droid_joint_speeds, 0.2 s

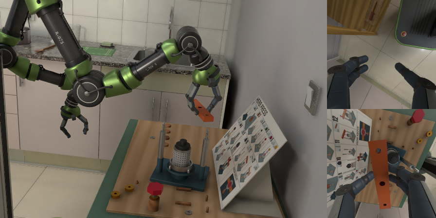R joints 18 22 107 9 -89 169, 594 -378 1092, 1 0 -100, -100 7 -1, 26, tips 0 -22 145, 12 20 146, -12 21 146. L joints 3 -29 99 0 -97 0, 231 226 743, 25 2 -97, -97 -4 -25, 59, tips 0 39 145, 12 -37 146, -12 -37 146. Torso joints 728. Base. Camera 129 -1399 1500, 29 89 -35, 96 -28 9

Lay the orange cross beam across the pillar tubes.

[-0.01, 0.00, 0.00, -0.01, 0.00, 0.01, 0.91, 0.000, 0.000, 0.000, 0.000, 0.000, 0.000, 0.000, 0.000, 0.000, 0.02, 0.01, -0.01, -0.01, 0.00, -0.02, 0.53, 0.000, 0.000, 0.000, 0.000, 0.000, 0.000, 0.000, 0.000, 0.000, 0.000, -0.038, -0.053, -0.08]
